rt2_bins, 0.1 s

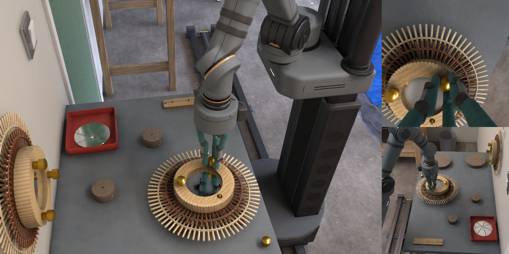R 378 335 102, 0 0 -100, -52 -85 0, 20. Camera 544 1011 886, -12 -71 -69, -99 16 0

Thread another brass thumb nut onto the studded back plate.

0 128 128 128 128 128 84 232
